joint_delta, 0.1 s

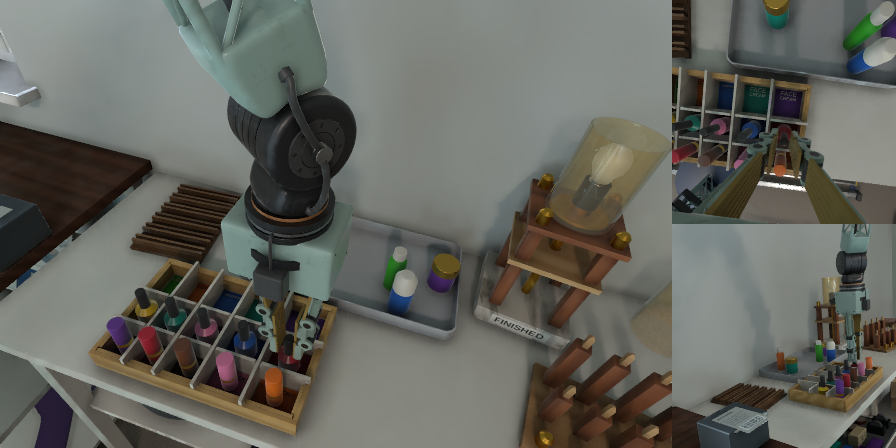R joints 3 41 115 1 23 -39, 719 -36 93, 0 1 -100, 58 -82 0, 23. Torso joints 76. Base. Camera 556 -288 589, 50 55 -67, 79 -61 9

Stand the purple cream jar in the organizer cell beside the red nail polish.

R500495501500504500500 B500500500
